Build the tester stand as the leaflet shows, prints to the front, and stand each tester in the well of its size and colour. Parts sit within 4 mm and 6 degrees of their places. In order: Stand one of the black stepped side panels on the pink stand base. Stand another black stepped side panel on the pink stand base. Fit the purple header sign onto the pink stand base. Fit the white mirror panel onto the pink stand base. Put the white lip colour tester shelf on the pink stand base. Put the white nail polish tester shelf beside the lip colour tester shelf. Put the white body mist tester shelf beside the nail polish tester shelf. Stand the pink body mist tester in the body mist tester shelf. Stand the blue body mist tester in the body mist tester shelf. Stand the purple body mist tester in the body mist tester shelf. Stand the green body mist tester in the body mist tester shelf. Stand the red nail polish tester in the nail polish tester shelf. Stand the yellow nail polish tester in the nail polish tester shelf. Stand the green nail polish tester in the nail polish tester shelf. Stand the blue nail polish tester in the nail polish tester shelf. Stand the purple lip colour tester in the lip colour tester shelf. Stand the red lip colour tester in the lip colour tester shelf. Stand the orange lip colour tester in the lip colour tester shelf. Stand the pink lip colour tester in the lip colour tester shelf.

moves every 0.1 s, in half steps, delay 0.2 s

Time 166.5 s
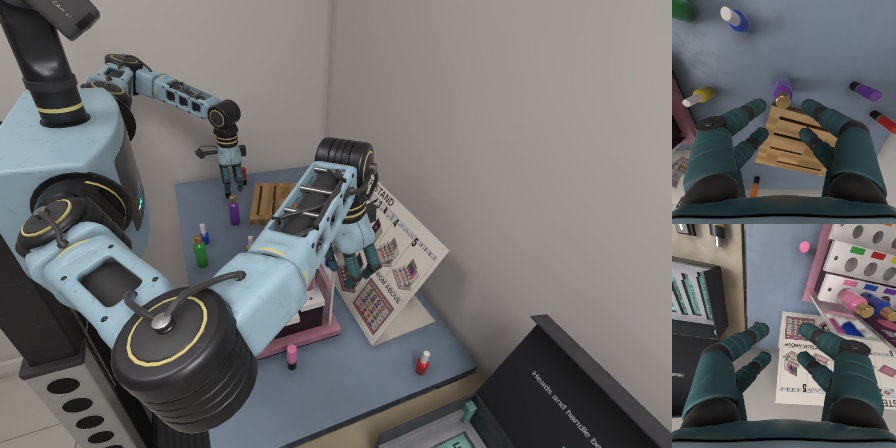C537 R513615366513599509444500583030t519477631i519523631m481523631r481477631e473572293 L429654492500600500462500593035t519526631i519474631m481474631r481526631e357584512

L496536499
L495534497
L495524497
hold
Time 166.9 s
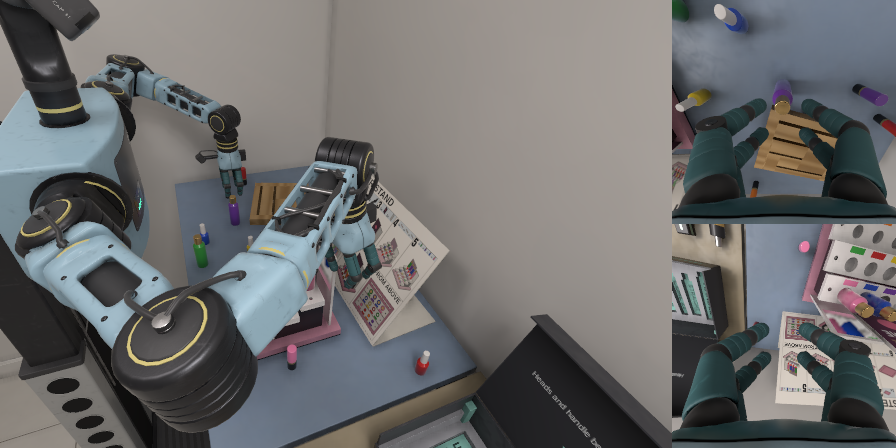C537 R514615366513599509444500583030t519477631i519523631m481523631r481477631e473572293 L429659492500600500462500593035t519526631i519474631m481474631r481526631e358585512

hold
hold
hold
L499516496499502498500
L498534494
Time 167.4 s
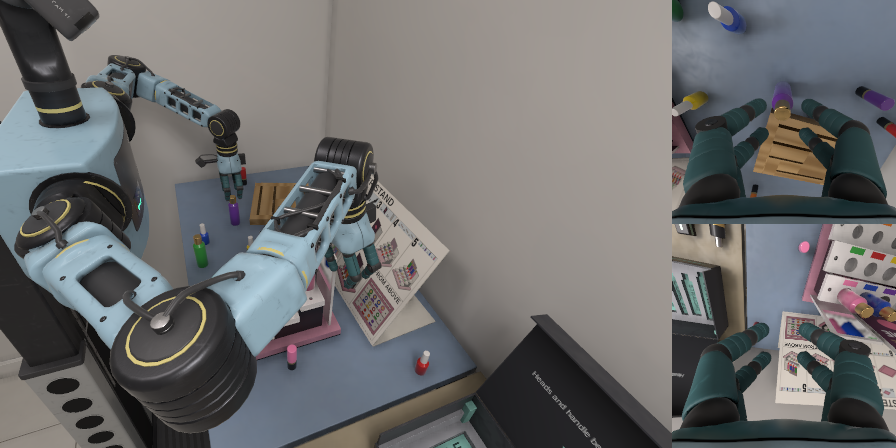C537 R513615366513599509444500583030t519477631i519523631m481523631r481477631e473572293 L429661492500600500462500593035t519526631i519474631m481474631r481526631e358585512

L498550494
L499556496
L497552497
L498542499t500493500i500507500m500506500r500494500
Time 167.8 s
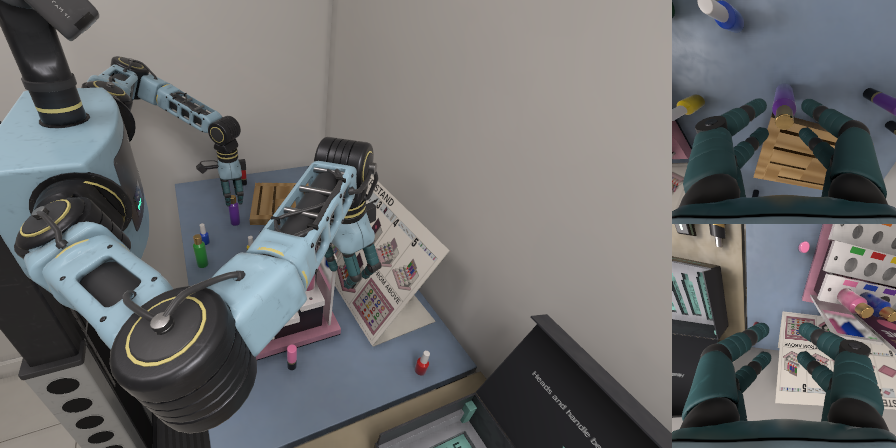C537 R513615366513599509444500583030t519477631i519523631m481523631r481477631e473572293 L429667491500600500463500593035t519526631i519474631m481474631r481526631e359586513

L498528499t500487500i500513500m500512500r500487500
Lt500487500m500512500
Lt500497499i500504499m500504499r500496499
Lt500492497i500512496m500512496r500488496
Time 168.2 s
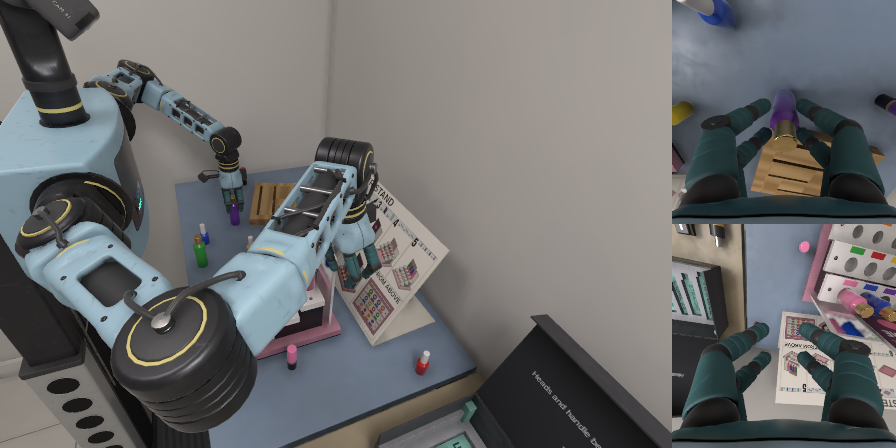C537 R513615366513599509444500583030t519477631i519523631m481523631r481477631e473572293 L429674491500600500463500593016t519515632i519483631m481483631r481517631e362589513

Lt500498499i500503499m500502499r500497499
Lt500494499i500508498m500507498r500492498
Lt500491497i500513495m500513495r500487495
L499494498t500487494i500519491m500519491r500481491
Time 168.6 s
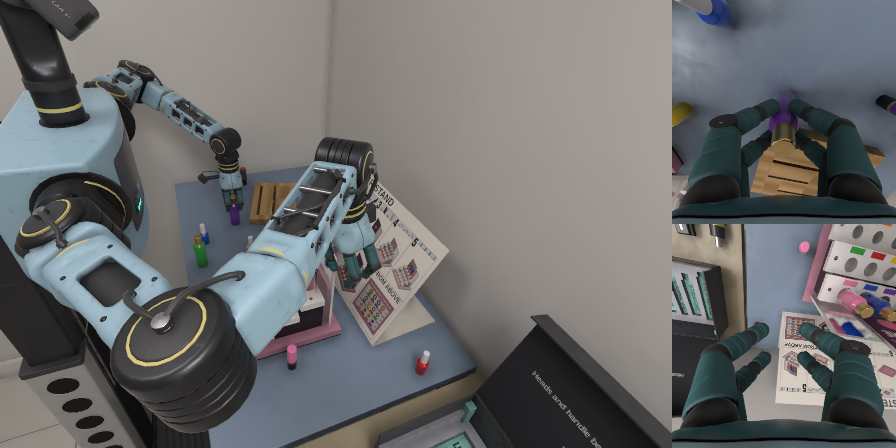C537 R513615366513599509444500583030t519477631i519523631m481523631r481477631e473572293 L429674491500600500463500593009t519512630i519487630m481487630r481513630e362589513

L499474498t500489495i500517492m500517493r500484492
L504450493t500492497i500513494m500513495r500486494
L520426476501500498500t499494498i500511495m500511495r500488495
L540412454501500496500
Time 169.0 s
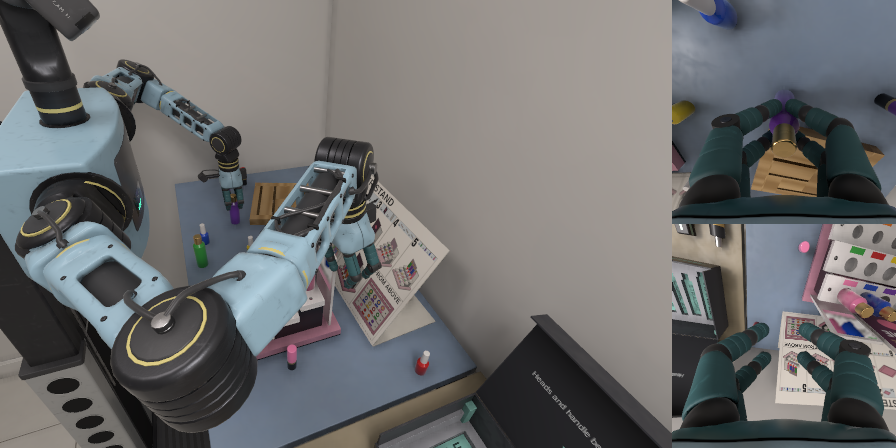C537 R514615366513599509444500583030t519477631i519523631m481523631r481477631e473572293 L429672491501600500463500593002t519509629i519490630m481489629r481511630e362589513

L558404431503500495500t499495498i500509496m500509496r500490496
L569404416503500495500t499496498i500508497m500508497r500491496
L576406403502500493500t499497499i500507498m500507498r500492497e608512509
L576412395502500493500i500506498m500506498r500493497
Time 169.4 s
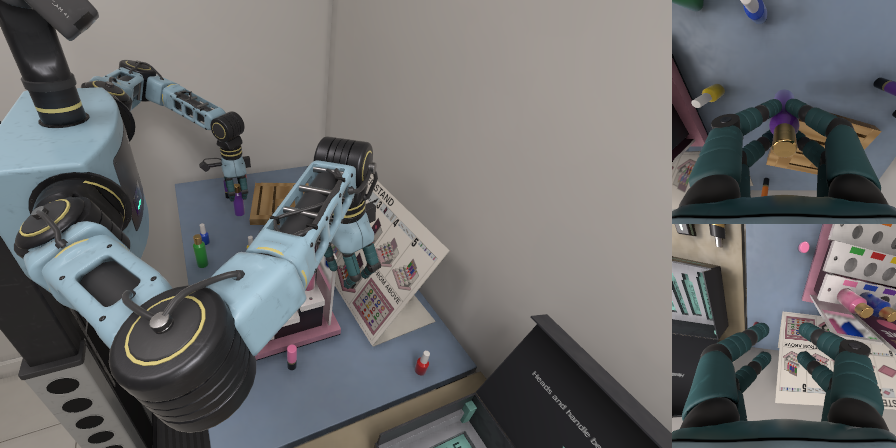C537 R513615366513599509444500583030t519477631i519523631m481523631r481477631e473572293 L438656481503600501463500593003t519509630i519490630m481489630r481511630e368589514

L573418387502500493500
L572426381502500493500t499497499i500505498m500506498r500494498
L570436374502500493500t499498499m500505498
L566448368502500491500i500504498m500504498r500495498
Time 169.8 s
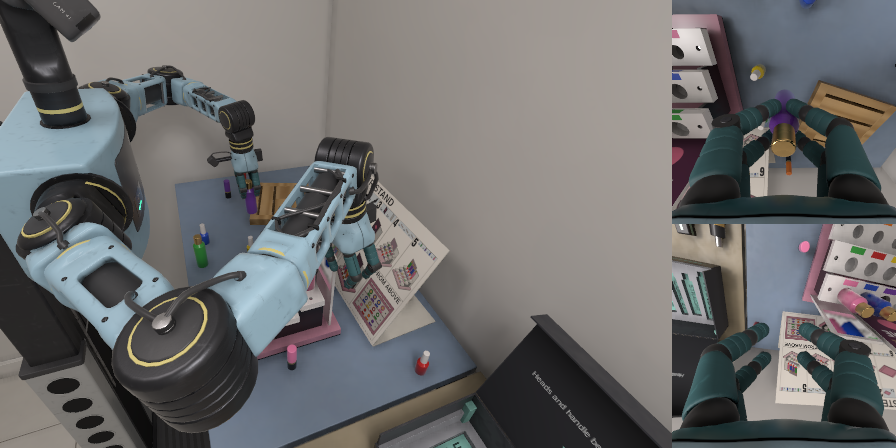C537 R514615366513599508444500583030t519477631i519523631m481523631r481477631e473572293 L449643466506600503463500593004t519510630i519490630m481488630r481511630e384590514

L563458363502500491500r500495498
L562466359502500491500
L562472359m500505498e629488401
L563478365502500491500t500497499i500506498m500506498r500493497e613484395
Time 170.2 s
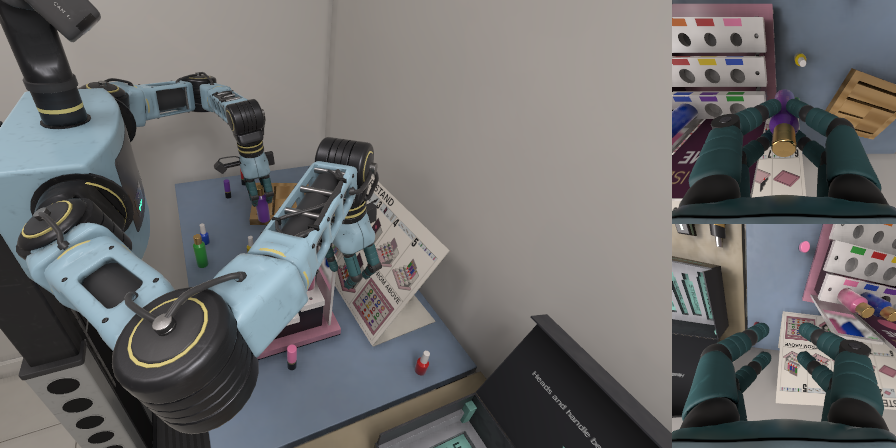C537 R514615366513599508445500583030t519477631i519523631m481523631r481477631e473572293 L463634441510599505462499593004t519510630i519489630m481488630r481512630e416591502

L564486384502502491500
L562496407502502491500i500506497
L560512445500500492500
L556528477500500492500
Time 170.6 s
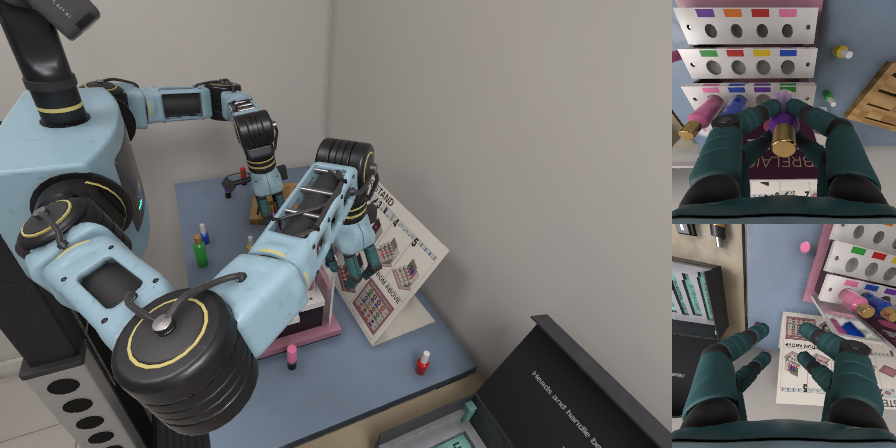C537 R514615365513599509445500583030t519477631i519523631m481523631r481477631e473571293 L473631422513599507463499593004t519510630i519489630m481488630r481511630e431589489

L541540497
L524542504
L509532504
L503516503
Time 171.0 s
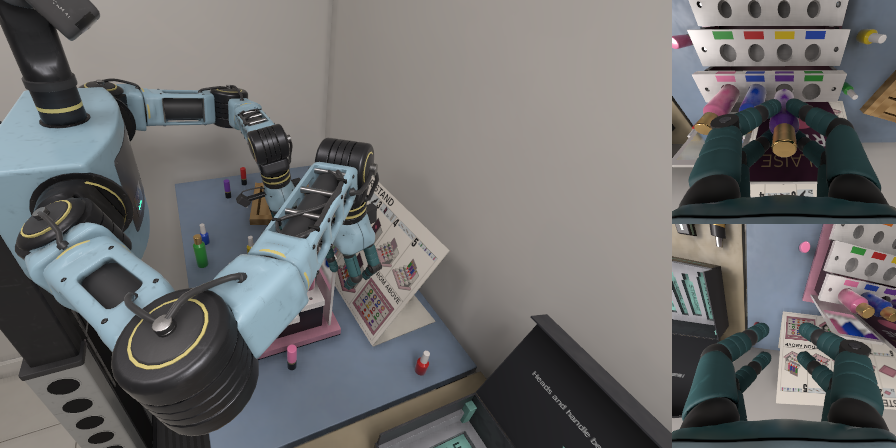C537 R514615366513599509444500583030t519477631i519523631m481523631r481477631e473571293 L482636417516598507463499593004t519510630i519490630m481488630r481511630e436589480

hold
hold
hold
hold
hold
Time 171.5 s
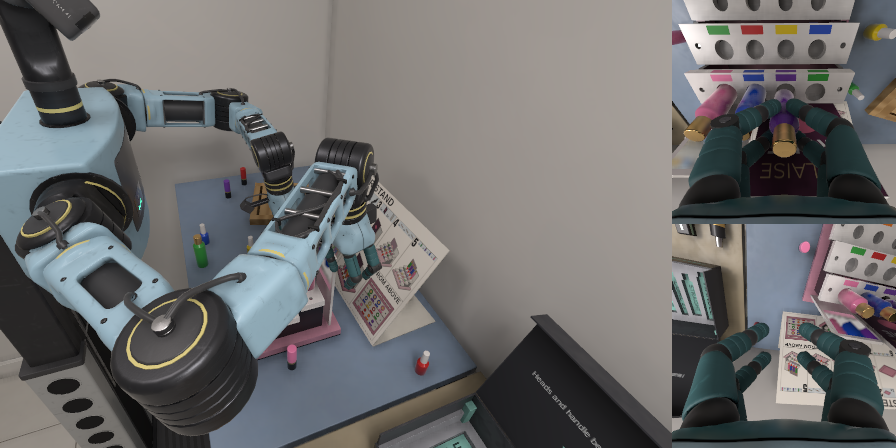C537 R514615366513599509444500583030t519477631i519523631m481523631r481477631e473571293 L483639417517598507463500593004t519510630i519490630m481488630r481511630e436591480

L497500503
L495500503
hold
L497498503
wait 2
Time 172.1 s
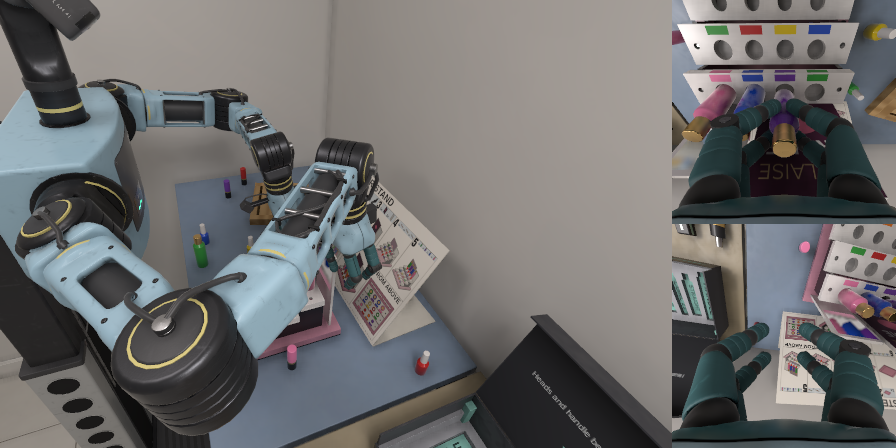C537 R514615366513599509444500583030t519477631i519523631m481523631r481477631e473571293 L483639418517598507463500593004t519510630i519490630m481488630r481511630e436591481

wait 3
L494500502501500498500
L492504500502500493500
L490508501
L492512500
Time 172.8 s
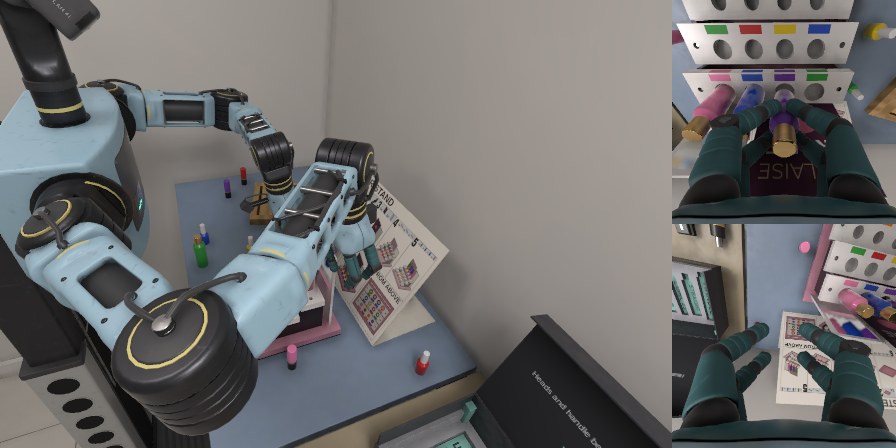C537 R514615366513599509444500583030t519477631i519523631m481523631r481477631e473571293 L482639418518598507463500593004t519510630i519490630m481488630r481511630e436591481

L492512500501500498500
L492510500
L491508498
L491506498498500501500
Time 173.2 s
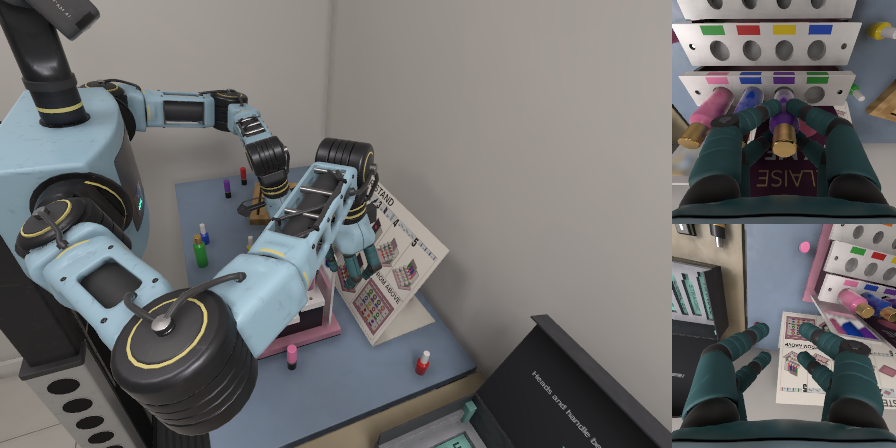C537 R514615366513599509444500583030t519477631i519523631m481523631r481477631e473571293 L481641418520598508463500593004t519510630i519490630m481488630r481511630e435592481

L494506500497500505500
L499506502496500509500
L503506503495500512500
L507506504495500512500
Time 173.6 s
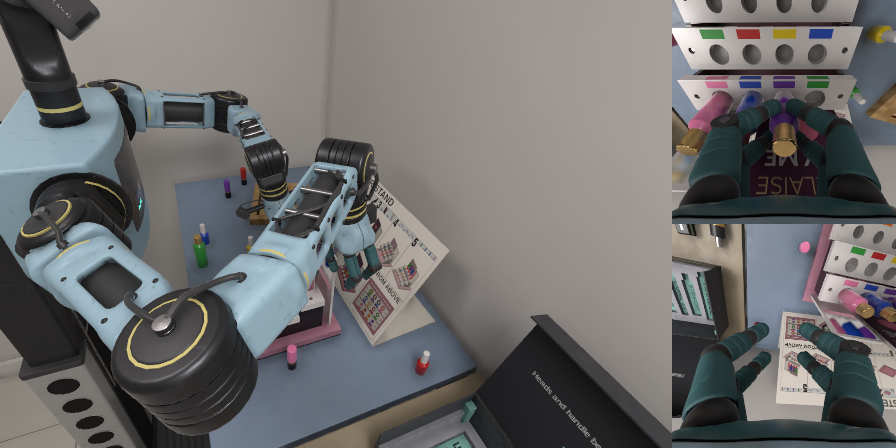C537 R514615366513599509444500583030t519477631i519523631m481523631r481477631e473571293 L481642417519598507463500593004t519510630i519489630m481488630r481511630e435593481

L507506504495500512500
L508508506495500514500
L506508507493500514500
L508508506493500514500
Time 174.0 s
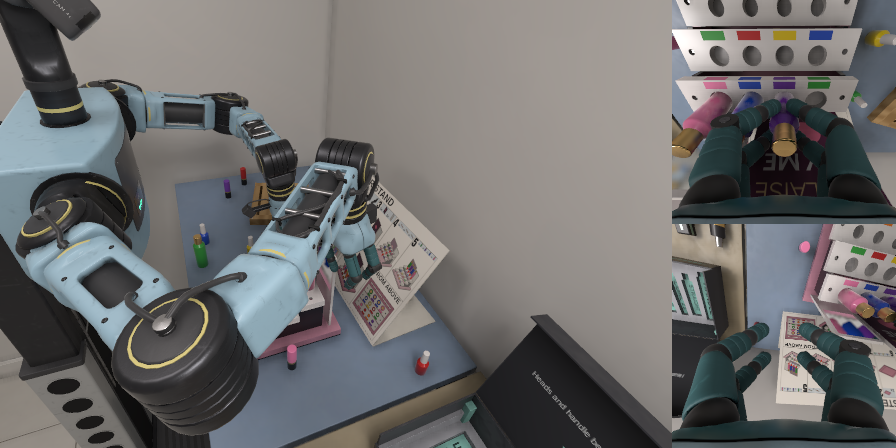C537 R514615366513599509444500583030t519477631i519523631m481523631r481477631e473571293 L483644418511599504463500593004t519510630i519489630m481488630r481511630e436594480

L505504505494500510500
hold
hold
hold
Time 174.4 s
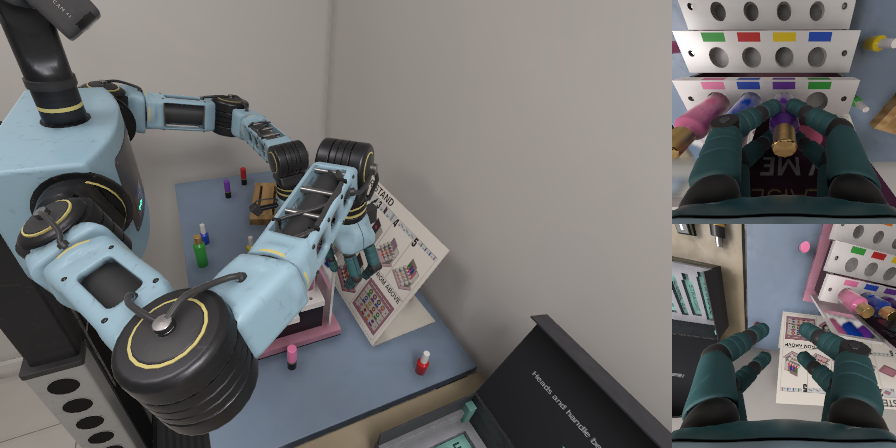C537 R514615366513599509444500583030t519477631i519523631m481523631r481477631e473571293 L484645419504600501462500593004t519510630i519490630m481488630r481511630e436595480

L498500501t499497499i500506498
Lt499501500i500502499m500502499r500498499
Lt499508501i500494501m500494500r500506500
Lt499513501i500488501m500489501r500511501
Lt499513501i500487501m500488501r500511501
Lt499511501m500492501r500510501
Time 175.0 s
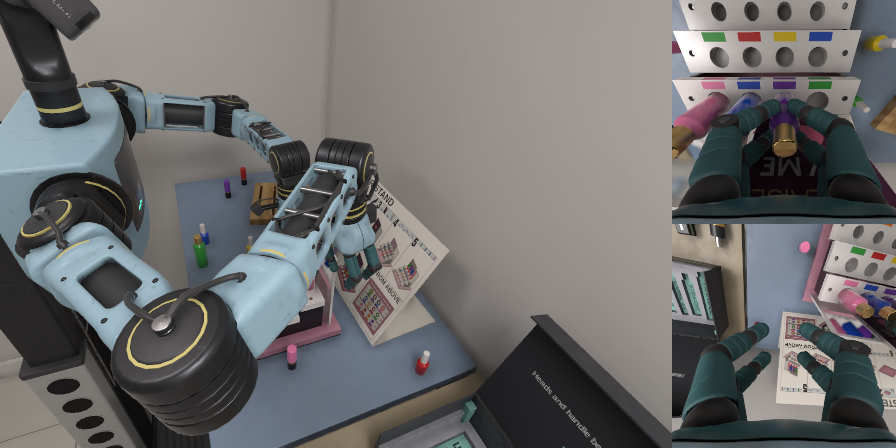C537 R514615366513599509444500583030t519477631i519523631m481523631r481477631e473571293 L484645419504600501463501593006t519511630i519489630m481488630r481513630e436595479

Lt500504500i500496500r500505500
Lt501500500r500501500
L496494501t500498500
L496474501
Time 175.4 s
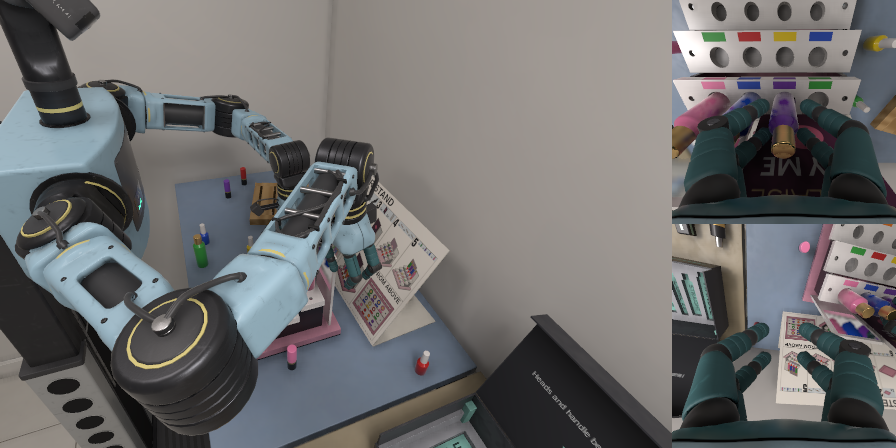C537 R514615366513599509444500583030t519477631i519523631m481523631r481477631e473571293 L484645419504600501463501593032t518525631i519477631m481477631r481524631e436595479

L496448501
L493422504e505462503
L482408509e502456508
L456416528501502498500e486458533
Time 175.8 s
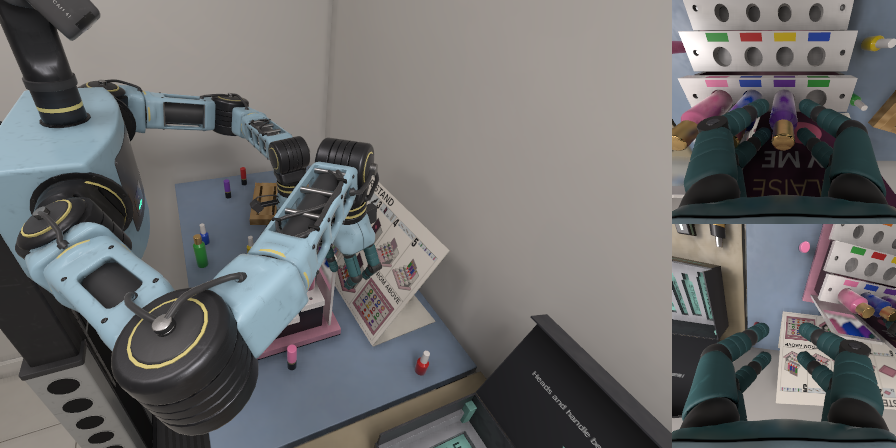C537 R514615366513599509444500583030t519477631i519523631m481523631r481477631e473571293 L484642419504600501462501593030t518523631i519477631m481477631r481523631e436594480

L431430553503504495500e460458567
L425448592505506495500e435458592
L433456623505508495500e415466601
L452464647503508495500e398480600
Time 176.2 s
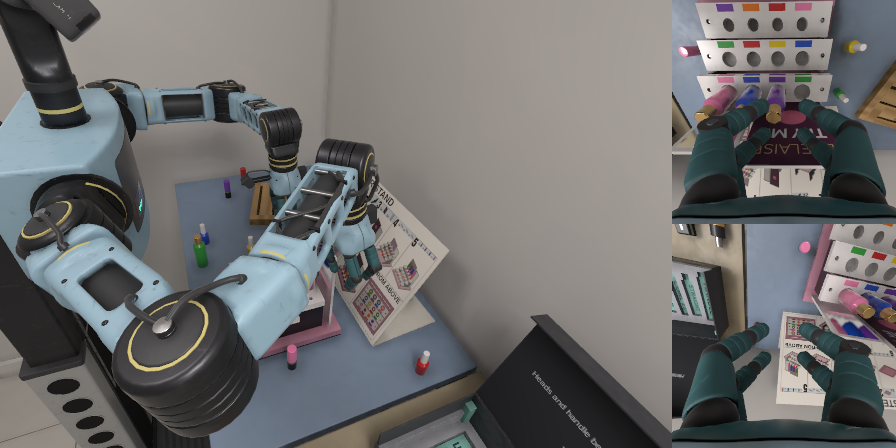C537 R514615365513599509444500583030t519477631i519523631m481523631r481477631e473572293 L479628422506600502464501593030t518523631i519477631m481477631r481523631e434587485

L471466657503506495500e393488588
L481470662503506495500
L485470659503506495500
L486472649
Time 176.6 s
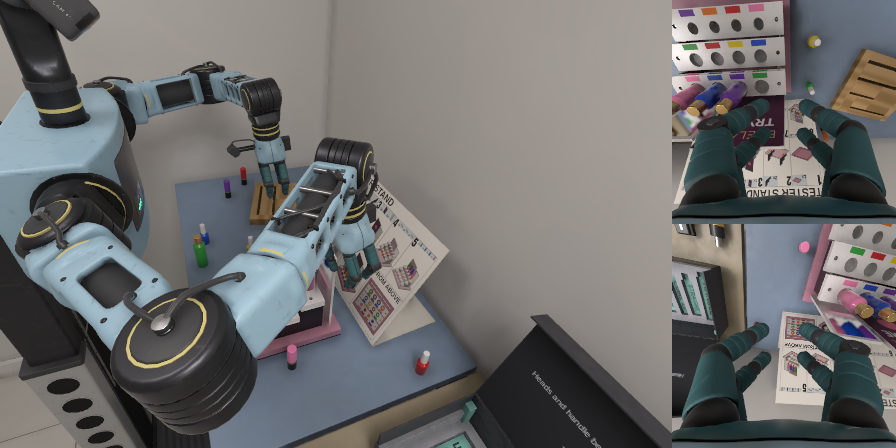C537 R513615366513599509444500583030t519477631i519523631m481523631r481477631e473572293 L470620448511599503468501595030t518523631i519477631m481477631r481523631e413582505

L486474632503504497500
L486480603503502497500
L489486573
L493492543
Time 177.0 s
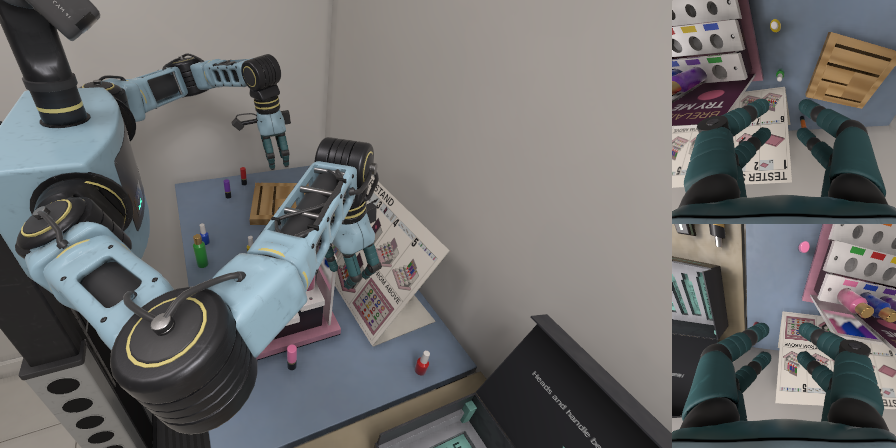C537 R513615366513599509444500583030t519477631i519523631m481523631r481477631e473572293 L468616469514599503471501596030t518523631i519477631m481477631r481523631e401582511

hold
L498498507502500499500
hold
hold
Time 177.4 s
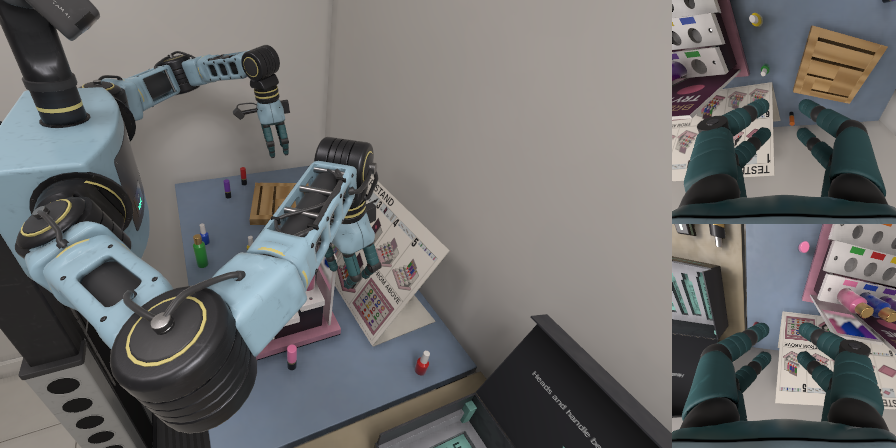C537 R513615366513599509444500583030t519477631i519523631m481523631r481477631e473572293 L467614479514599504471501596030t518523631i519477631m481477631r481523631e395581513

hold
hold
L498498499
L499498496
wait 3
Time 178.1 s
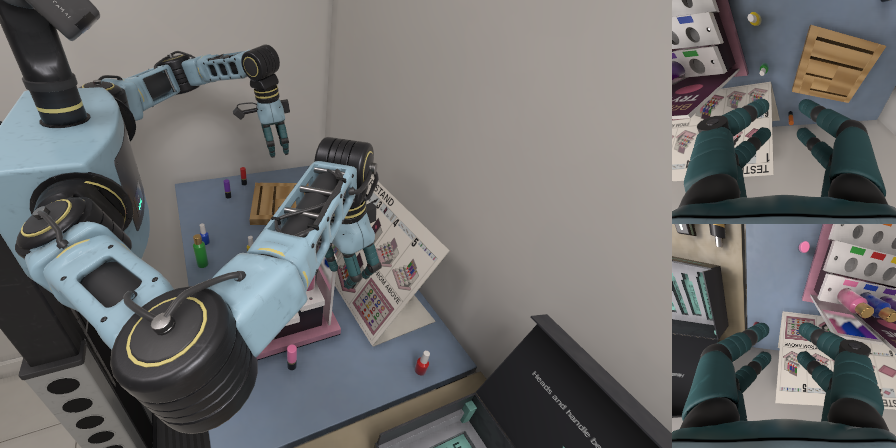C537 R514615366513599509444500583030t519477631i519523631m481523631r481477631e473572293 L467614479515599504471500596030t518523631i519477631m481477631r481523631e395581513

hold
B496500505
B484502518
B469503536
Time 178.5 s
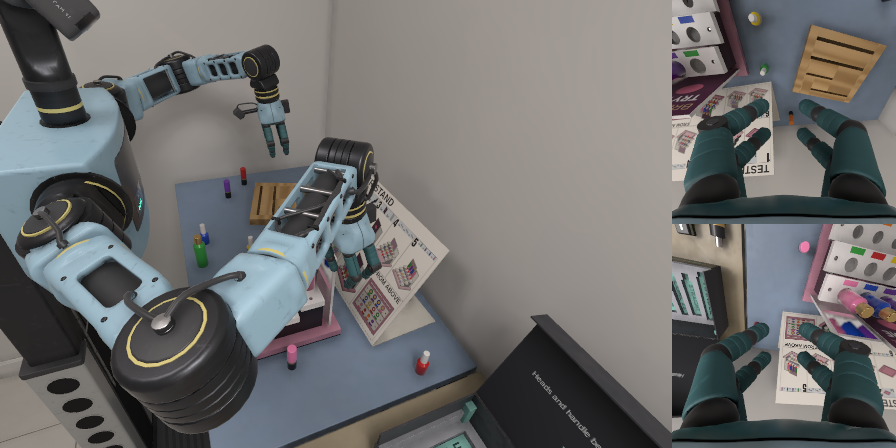C537 R514615366513599509444500583030t519477631i519523631m481523631r481477631e473572293 L467614479515599504471500596030t518523631i519477631m481477631r481523631e395581513

B457503551
L479494499 B450503558
B451504556
B459503548
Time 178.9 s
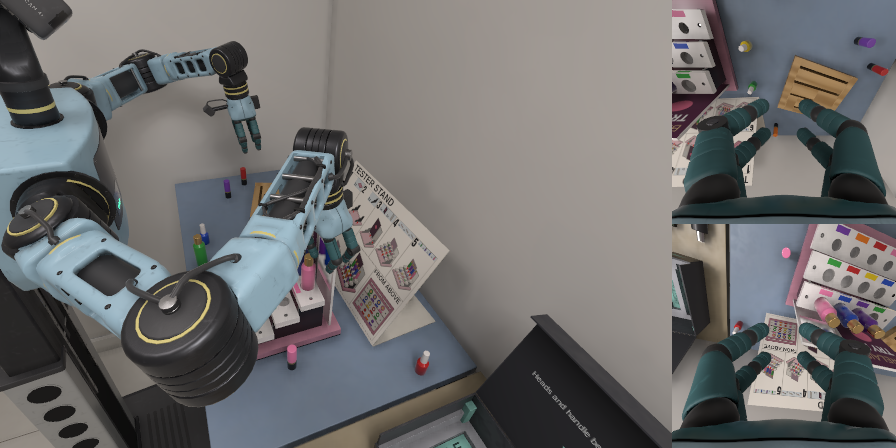C537 R501615377511599510435500576030t519477631i519523631m481523631r481477631e470572298 L442614484514599506460500592030t518523631i519477631m481477631r481523631e370581510

B472502533
B488501514
hold
hold
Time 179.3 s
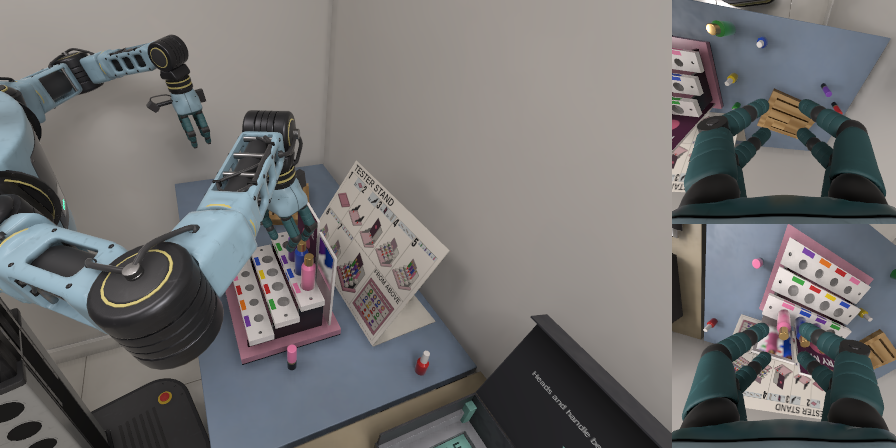C537 R484614386511599511426500567030t519477631i519523631m481523631r481477631e465572306 L412614484514599508449501586030t518523631i519477631m481477631r481523631e337581500

hold
hold
hold
hold
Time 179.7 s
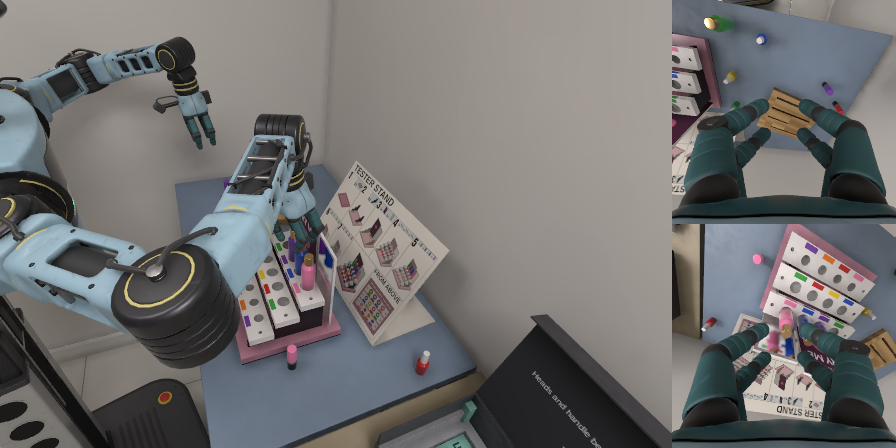C537 R487615387510599511426500567030t519477631i519523631m481523631r481477631e465572306 L415615485513599507449500586030t518523631i519477631m481477631r481523631e336581500

hold
hold
hold
hold
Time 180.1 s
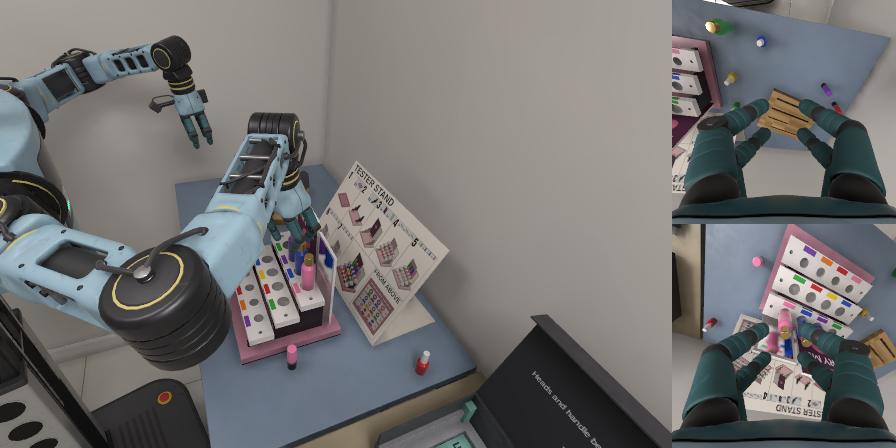C537 R487615386510599511426500567030t519477631i519523631m481523631r481477631e465572306 L414614485513599508449500586030t518523631i519477631m481477631r481523631e336581500

hold
R476508512500504500500t500497500i500503500m500503500r500497500
R458522530499508502500
R430540554497512503500
